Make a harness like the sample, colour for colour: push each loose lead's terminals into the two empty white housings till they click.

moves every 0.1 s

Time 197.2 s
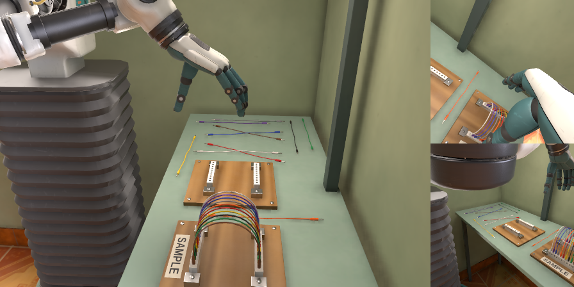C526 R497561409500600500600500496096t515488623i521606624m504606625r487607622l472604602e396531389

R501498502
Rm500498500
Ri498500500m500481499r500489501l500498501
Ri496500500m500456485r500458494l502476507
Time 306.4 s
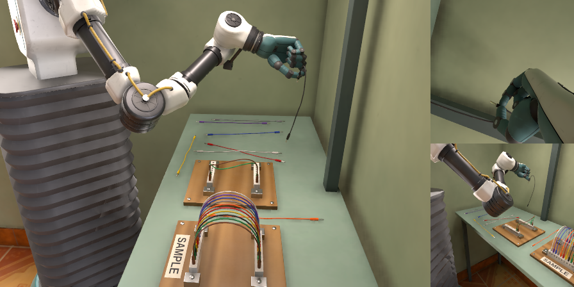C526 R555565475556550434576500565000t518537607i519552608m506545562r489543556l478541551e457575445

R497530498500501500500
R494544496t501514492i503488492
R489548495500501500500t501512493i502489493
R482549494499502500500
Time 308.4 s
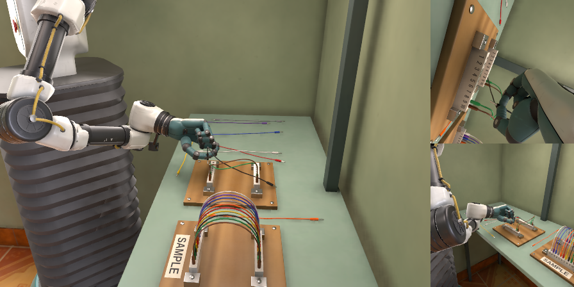C526 R496612451547531417587499549000t518538607i519552608m506545562r489543556l478542550e397575428

R506517496t501512493i502489492m500500499
R504512497499500500500r500499500
R502507499i502489492m500500501r500500501l501500501
R500503501
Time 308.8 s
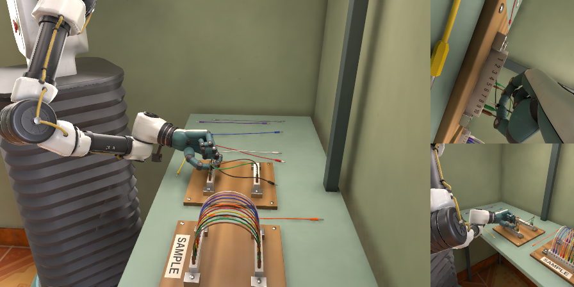C526 R498618449547529417587500549000t518538607i520552608m506545561r490543555l478542550e397577429

hold
hold
hold
hold
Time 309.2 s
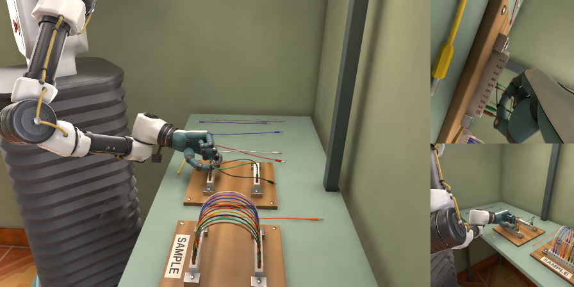C526 R498619450547529417587500549000t518538607i519552608m506546562r490544556l478542551e397577430

hold
R501499501
hold
hold
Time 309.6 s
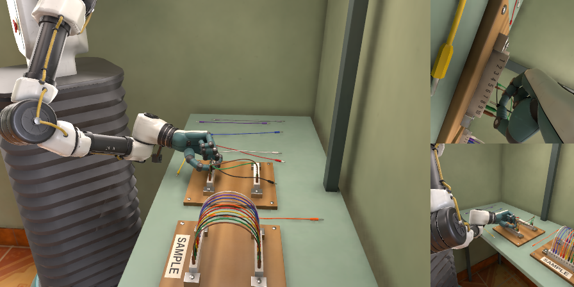C526 R498619450547529417587500549000t518538607i519552608m506546562r490544556l478542551e397577430

hold
hold
hold
hold
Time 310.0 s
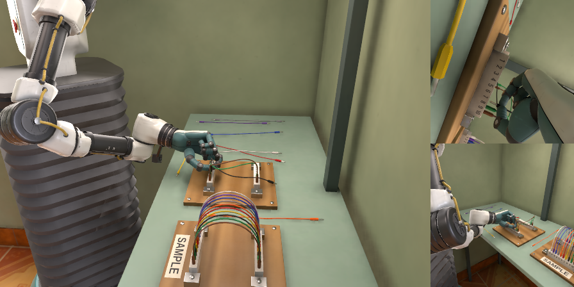C526 R498619450547529417587500549000t518538607i519552608m506546562r490544556l478542551e398577430

R500500501
R500502501
R500503501500499500500
R500503502
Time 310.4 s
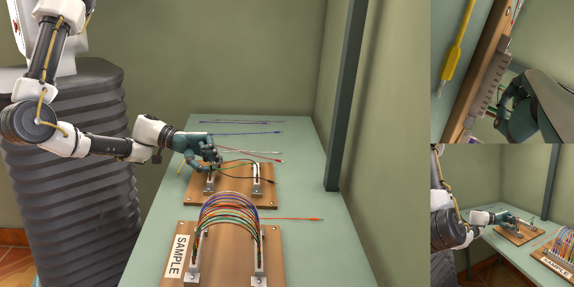C526 R498620449548529417587500550000t517538607i519552608m506546562r490544556l478542551e397577430

hold
R501500502t503513492i503488491m500499501
Rt503516490i503485489
Rt504518488i504483487
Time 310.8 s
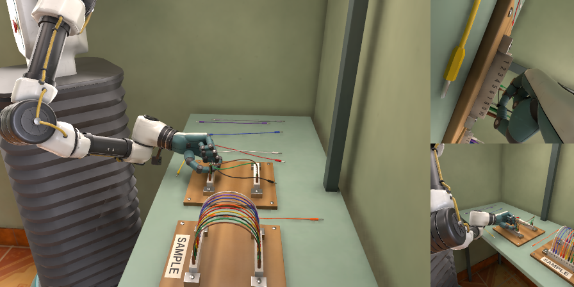C526 R498620449548529417586500550000t517538606i519552609m506545563r490544556l478542551e397577430

Rt504520487i505482485
R501500502501500500500t504523483i505479481
R501502503502500501500t505524482i506478480
R500504503503500502500
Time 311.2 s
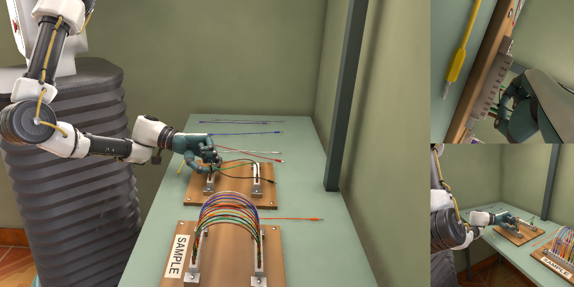C526 R498621449548531418586500550000t517538606i519552609m506545563r490544556l478542551e397577430

R500505503503500502500t505524483
R501504503503500501500
hold
R501502502
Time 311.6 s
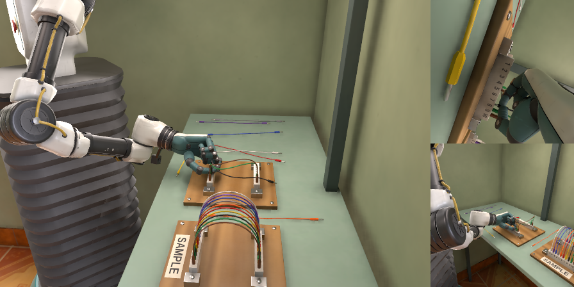C526 R498622450547534419586500550000t516538606i519552609m506545563r490544556l478542551e397577430

hold
hold
hold
R501500502t506521486i505479482
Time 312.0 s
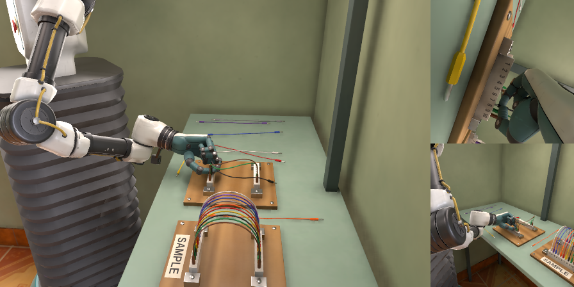C526 R498622450547534419586500550000t516538606i519552609m506545563r490544556l478542551e397577430

R502499502t503510495i503489493
Rt500499500i500501500
R502497502t500497500i500503500
R501493501501501501500t500496500i500505500
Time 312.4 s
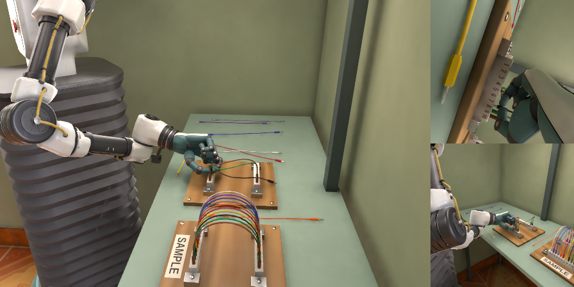C526 R498621450547535419586500550000t516536606i519554609m506545563r490544556l478542551e398577430

R500488500t500494501i499509500m500500502r500499502l500499501
R499487500t501494501i499506499m500499506r500498505l501497503
R499489500500500500500t501498500r500496505l501498506
R499493501t501502499m500500506r500499504l500499503
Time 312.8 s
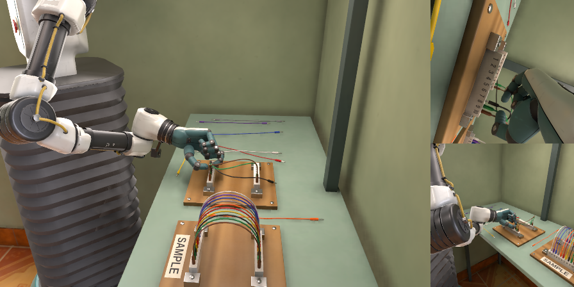C526 R498617450547536419587500550006t517531607i518561608m506544568r490540561l479540555e399575427

Rm500500506r500501504l500500502
Rr500501504l500500502
Rt500501500r500500502
Rm500500501r500499501
Rt501504501i501495500m500500501r500499502l501499503
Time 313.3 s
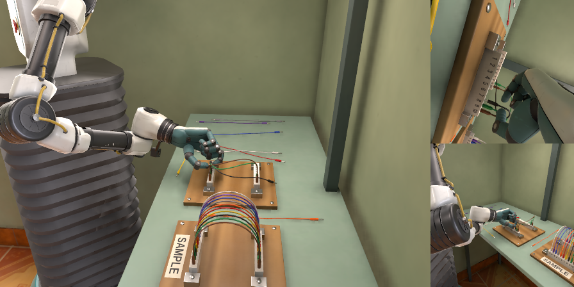C526 R498617450546536419587500550004t517533606i518561608m506543573r490541564l478540557e398574427

hold
Rt500504500i500495500
Ri501495500
Ri501495499
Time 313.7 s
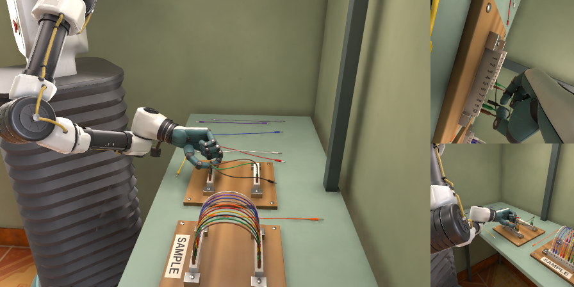C526 R498617450546536419587500550000t518537607i519555608m506543574r490540566l479539560e398575427

Rt500502500
Rt500503500i500497499
Rt500504500i500496499
Rt500505500i500496499
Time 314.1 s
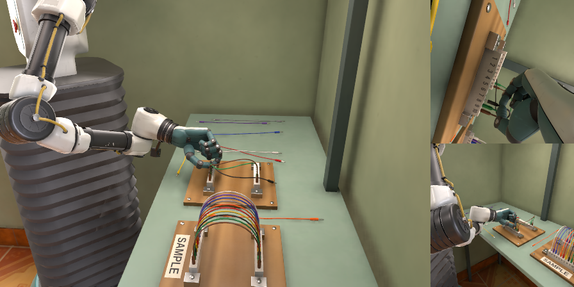C526 R498617450546536419587500550000t517539607i519552608m506543574r490540566l479539560e398575427

Rt500505499
Rt501506496i501494496r500500499l500500499
Rt502515489i503485489m500500497r500500497l500500498
Rt504523482i505479482l501500497
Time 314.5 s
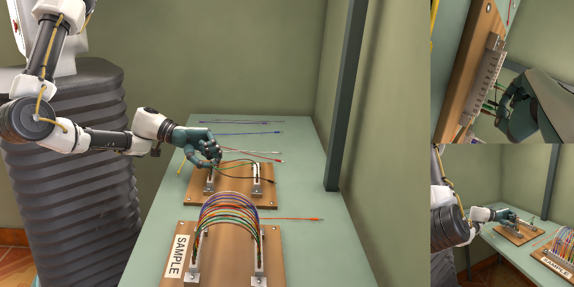C526 R498617450546536419587500550000t517540607i519551608m507543573r490540565l479539559e398575427

Rt505525480i506478480m500500497r500500497
Rm500500497r500500497l501501497
Ri505478481m500500497r500500497
Rm500500497r500500497l500500498
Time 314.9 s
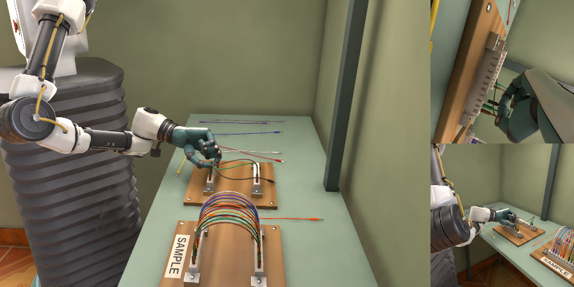C526 R498617450546536419587500550000t517541607i519550608m507544569r490540561l479540555e398574427

R500500501m500500497r500500497l500500498
R501502501t503521485i504481485m500500497l500500498
R501505500t503517488i504484488m500500497r500501497l500501498
R500507500t502514491i503486491m500500497l500501498
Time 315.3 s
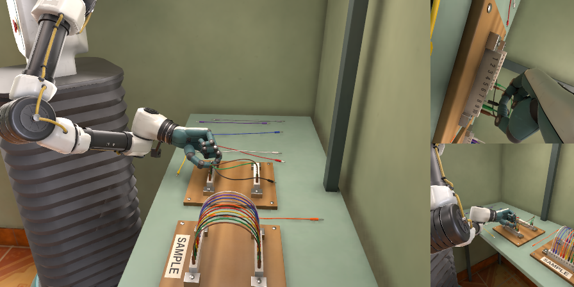C526 R498617450547535419587499550000t517541607i519551608m507544565r490540558l479540553e399575427

R500510499500500501500t503517489i504484489r500501498
R500511498t503519486i504482486m500501498r500501498l500501499
R500509498t504521484i505481484
R500509499t504523482i505479482m500501499r499501499l500501499
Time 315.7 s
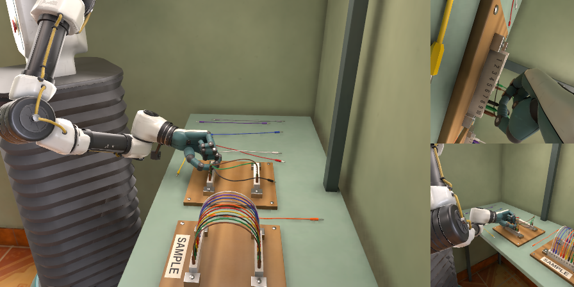C526 R498619449547535419586499550000t517541607i519550608m507544563r490542556l478541551e399575427

Rt505524481i506478481r499502500
hold
Rr500501500
hold
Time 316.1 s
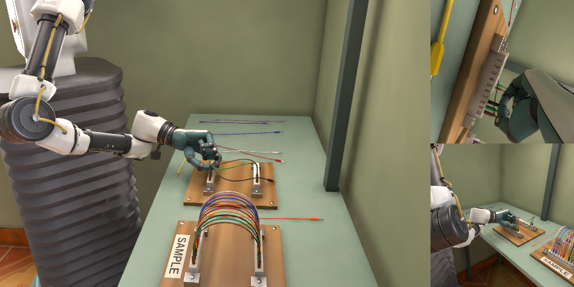C526 R498619450547535419586499550000t517541607i519550608m507545562r490543556l478542550e399575427

Ri505479482
R500505499t503517488i504486488m500500502r500499502l500499501
R500501500t501502496i500500496m500499507r500499503l501499503
R500498500t500491501i498511500m500497508r500498508l501498507
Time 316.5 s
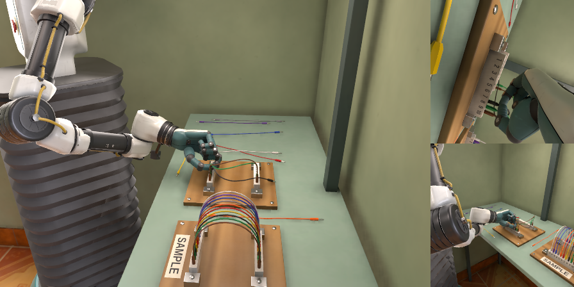C526 R498619449547536419586500550000t517541606i519551607m507544565r490542558l478541552e399575427

R500494503t500489501i498513501m499499508r500498507l501499505
R497490509t500488502i498512502l500499503
R493488515t500494500i499504500m500501503r500499503l500500502
R493486519501502499500t500499500r500500502
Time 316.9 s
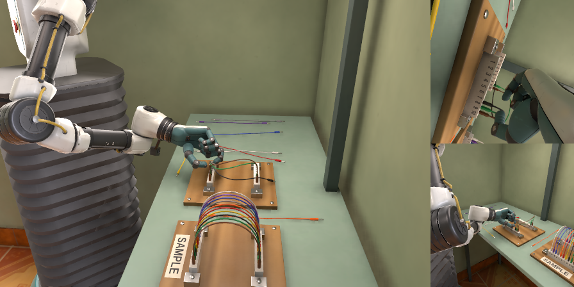C526 R497616452547536419587500550010t517529607i517565608m506543573r490540565l478539557e397576429

R498485521503503499500i500499500m500500501l500500502
R507486520506506498500m500500501
R516490518508508497500
R524495516509511497500
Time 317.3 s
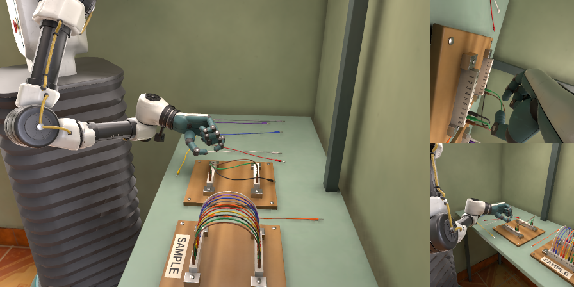C526 R497612459542540419590495544009t517530607i518564608m506543574r490540566l478539559e396584439

R529498515510512498500
R532501513511513499500
R533504509509514499500
R534506502507515501500
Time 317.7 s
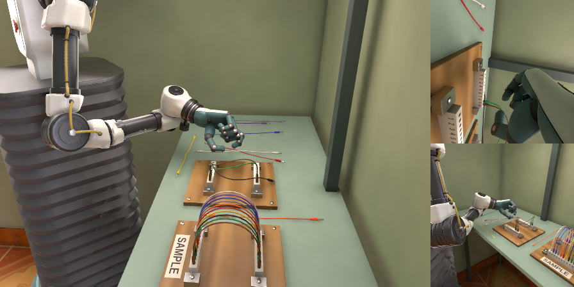C526 R511613464527551419596487524009t517530607i518564608m506543574r490540566l478539559e409592452

R534508496504516503500
R533507489502516505500
R531506486502517505500
R528502485502518505500
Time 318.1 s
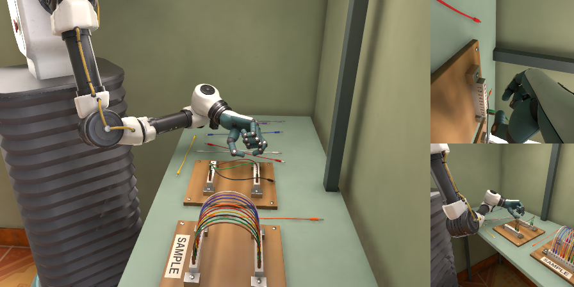C526 R523616460505556417600492501009t517530607i518564608m506543574r490540566l478539559e428594460

R524499485501518506500
R518496487501514505500
R512496490501511504500
R505497495
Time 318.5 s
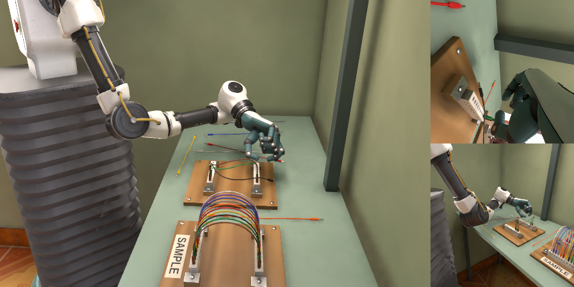C526 R530616455485557419598499481009t517530607i518564608m506543574r490540566l478539559e443591465

R501497499500502500500
hold
hold
hold
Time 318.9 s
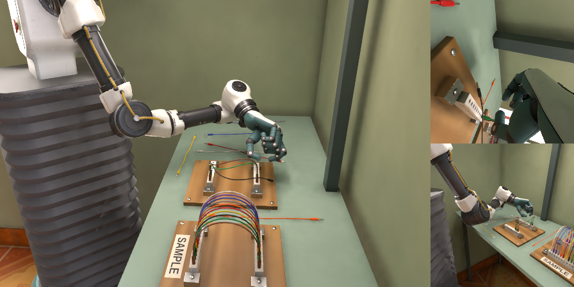C526 R531616454482557420597500478009t517530607i518564608m506543574r490540566l478539559e444590466

hold
hold
R499499500
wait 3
R499499496504502496500
R500499491507505492500
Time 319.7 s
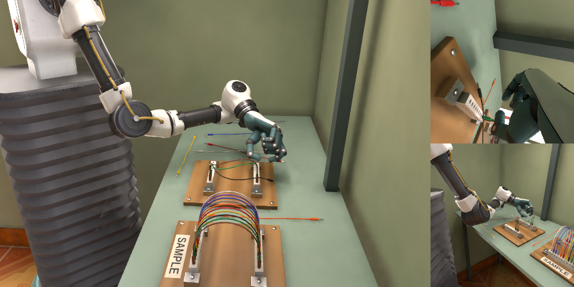C526 R531616453482559421597499477009t517530607i518564608m506543574r490540566l478539559e444590465

R501499487510507489500
R501498487512508488500
R501497488513508487500
R502496489513508487500
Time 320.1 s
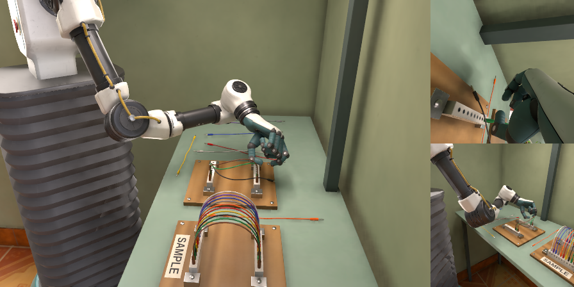C526 R532617449485573434593488466009t517530607i518564608m506543574r490540566l478539559e443587456

R502496490513509487500
R501495491513509488500
R501495493513509488500
R501494494513509488500
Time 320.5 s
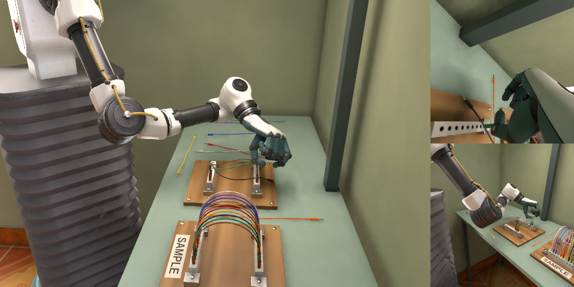C526 R533616445492586450585480451009t517530607i518564608m506543574r490540566l478539559e443583446

R501494496513509489500
R501493497514509490500
R500493499514510490500
R499492500514511490500
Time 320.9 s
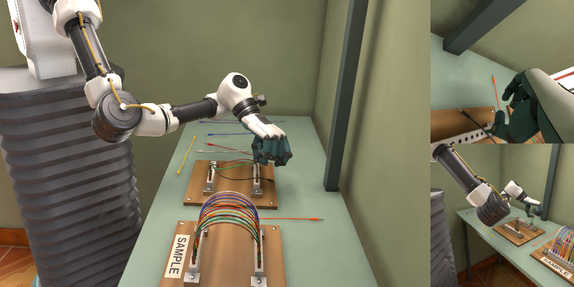C526 R534615444501595468574478436009t517530607i518564608m506543574r490540566l478539559e444576436

R498493502514511491500
R497493503514511492500
R496493505514512493500
R495493507514513493500
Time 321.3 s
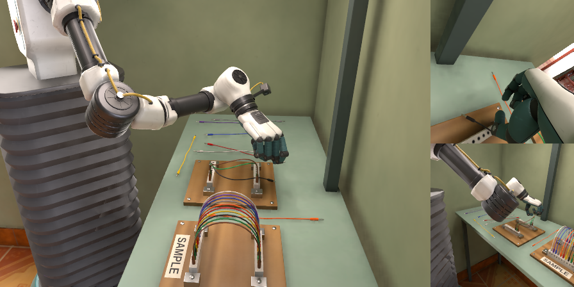C526 R533613446509599487561484422009t517530607i518564608m506543574r490540566l478539559e445569428

R493493508514513494500
R491495509514513495500
R491496508511511497500
R492497507508509499500
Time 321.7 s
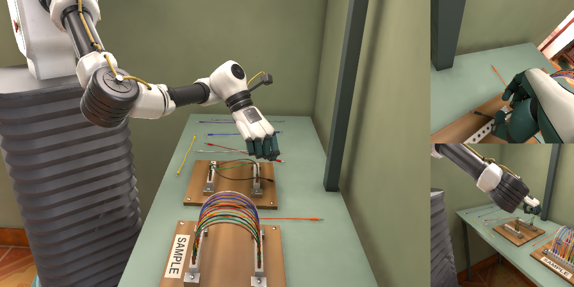C526 R530611450515599503545496411009t517530607i518564608m506543574r490540566l478539559e447559422

R496497505505505500500
R499498502502502500500
hold
hold
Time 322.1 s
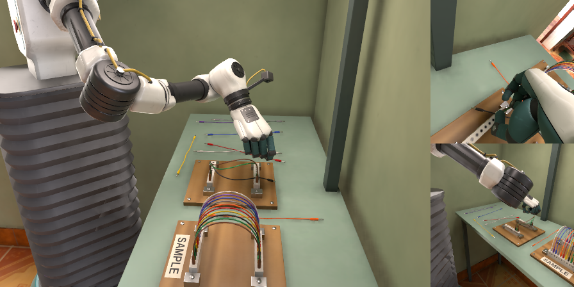C526 R529611451516599507541500409009t517530607i518564608m506543574r490540566l478539559e448556420

R508499493498500503500
R517501485496501508500
R521505482496500513500
R519508486497499516500
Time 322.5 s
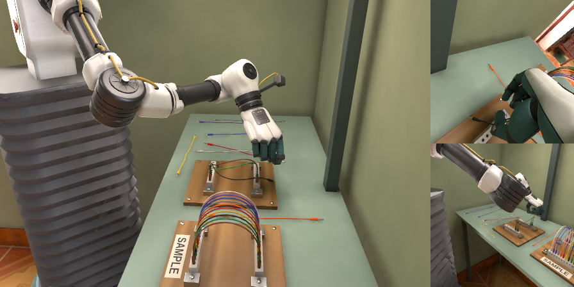C526 R534612445506600503540501408009t517530607i518564608m506543574r490540566l478539559e450563427

R514510494499497518500
R509511503501495518500
R505511510503494517500
R502510514504494516500
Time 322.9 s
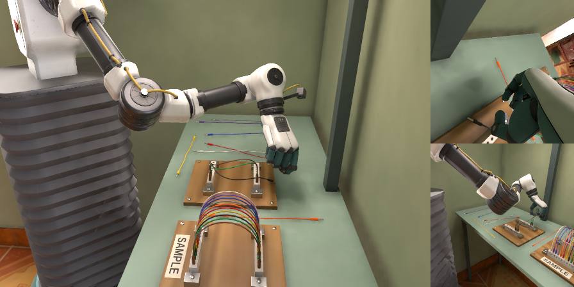C526 R538617445480598504544513411009t517530607i518564608m506543574r490540566l478539559e458571442

R499512515505494513500
R497514514504495509500
R494517509502496506500
R493517506501498503500
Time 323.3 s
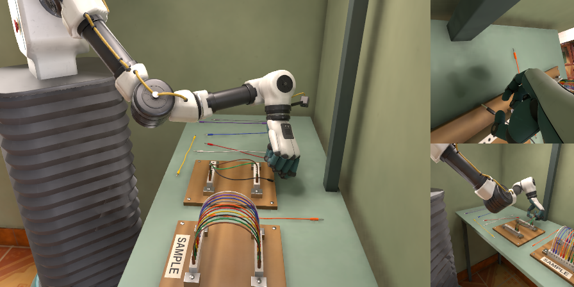C526 R537623450465593508547524415009t517530607i518564608m506543574r490540566l478539559e462574452

R493517503
R493514502
R494510501
R496506501
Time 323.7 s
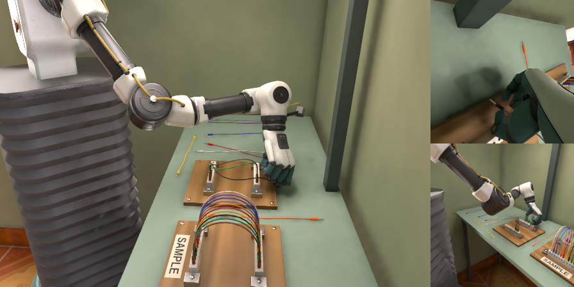C526 R535630451464593508548525416009t517530607i518564608m506543574r490540566l478539559e459577453

R498502501
hold
hold
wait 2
R499497500
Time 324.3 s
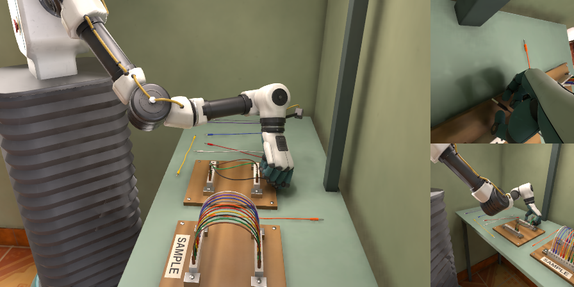C526 R534631451465593508548525416009t517530607i518564608m506543574r490540566l478539559e459577453

hold
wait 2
Rt500505500i501495500
hold
Ri500495500
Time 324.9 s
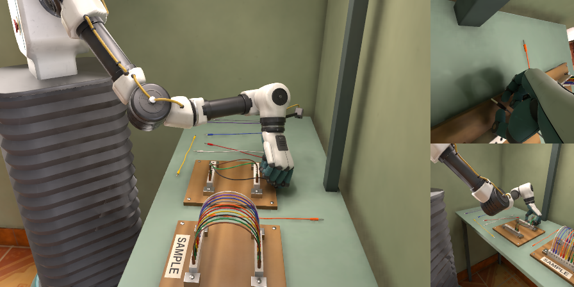C526 R534631451465593508548525416003t517533607i518560608m506543574r490540566l478539559e459577453

Rt500502499i500495500
Ri500495500
Rt500497500i501495500
Rt500496500i501495499
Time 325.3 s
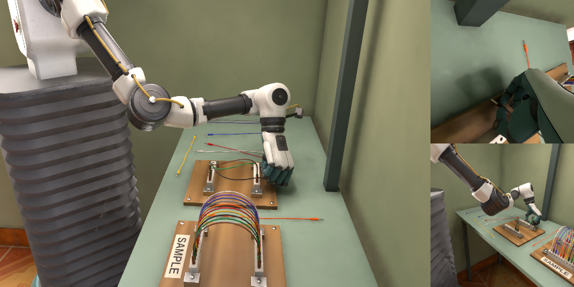C526 R534631451465593508548525416000t517535606i519555608m506543574r490540566l478539559e459577453

Rt501506497i501494496m500500499r500500499l501500500
Rt500504500i500498500m500501500r500499500
hold
Rt501506497i502493496m500500499r500500499
